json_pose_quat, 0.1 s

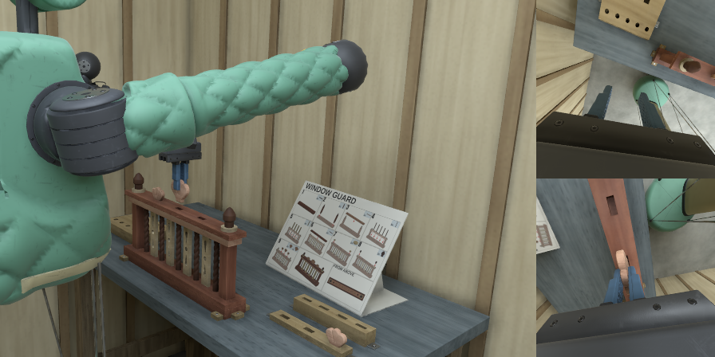R 504 159 293, 0 -1 -100, -100 0 0, 11. L 418 561 391, 0 0 -100, 12 -99 0, 47. Base. Camera -319 -1099 666, 66 72 -22, 74 -67 5
{"right": {"position": [0.504, 0.159, 0.293], "rotation": [0.005, 0.708, -0.706, 0.001], "gripper": 0.011}, "left": {"position": [0.418, 0.561, 0.391], "rotation": [0.000, 0.998, 0.063, 0.000], "gripper": 0.047}, "base": [0.000, 0.000, 0.000]}

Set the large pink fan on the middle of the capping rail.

{"right": {"position": [0.503, 0.163, 0.283], "rotation": [0.002, 0.708, -0.706, 0.000], "gripper": 0.000}, "left": {"position": [0.418, 0.561, 0.392]}, "base": [0.000, 0.000, 0.001]}
